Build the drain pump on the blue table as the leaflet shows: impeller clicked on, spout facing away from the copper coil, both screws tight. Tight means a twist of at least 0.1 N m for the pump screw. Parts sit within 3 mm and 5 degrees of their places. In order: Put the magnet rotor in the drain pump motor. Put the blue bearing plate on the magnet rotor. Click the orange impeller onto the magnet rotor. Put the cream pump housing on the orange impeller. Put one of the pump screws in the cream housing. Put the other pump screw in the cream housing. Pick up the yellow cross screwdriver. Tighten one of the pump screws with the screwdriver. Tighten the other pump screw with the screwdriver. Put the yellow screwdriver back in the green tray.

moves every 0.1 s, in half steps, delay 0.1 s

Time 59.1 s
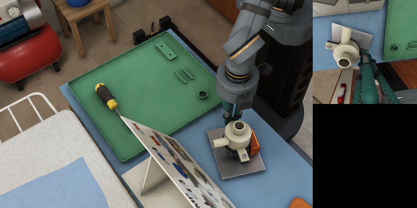C554 R539740407500600502405500532011e562636450

hold
hold
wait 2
R500496500
R500486500e500486500
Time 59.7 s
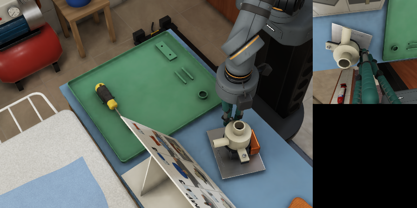C554 R539740407500600502405500532018e562636450

R500470500e501470498
R500456500e500458500
R502446501e502454504
R500450500e502456504
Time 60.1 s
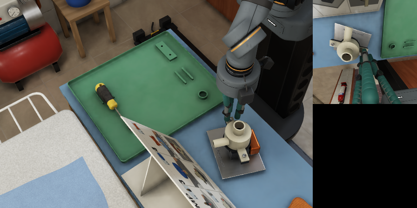C554 R539732407500600502405500532017e562630450

R500458500e500460500
R500462500e498462499
R500464500e498462499
R499464502e499462497
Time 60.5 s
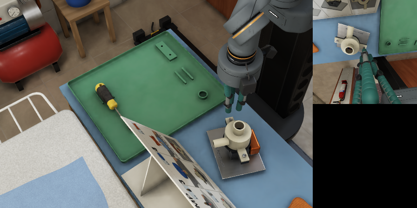C554 R539723407500600502405500532018e562621451

R500460500e501460498
R500462500e499460497
R500472500e497464493
R500486500e498478496
